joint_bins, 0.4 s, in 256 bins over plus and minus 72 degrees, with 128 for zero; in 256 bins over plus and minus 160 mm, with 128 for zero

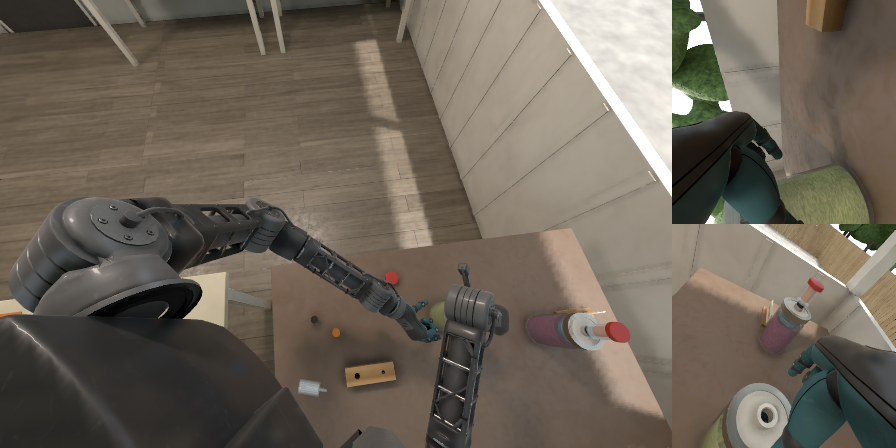R joints 13 12 -36 103 -20 -102 81, 488 -160 219, 0 1 -100, 63 -78 0, 72, tips 15 -12 123, 15 106 123, 7 43 74, -10 41 66. L joints 26 18 -81 77 -1 -1 -38, 422 -127 101, 78 -37 -50, 43 90 -1, 61, tips 15 6 124, 15 -95 125, 7 -44 75, -10 -40 66. Torso joints 583. Base. Head 52 69. Camera 195 44 921, 22 28 -93, 78 -62 0

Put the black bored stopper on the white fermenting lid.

128 142 128 135 141 141 108 191 128 128 128 128 128 128 128 128 128 128 128 128 133 144 115 151 138 113 136 89 128 118 128 128 139 128 128 128 128 128 128 128 128 128 128 128 128 128
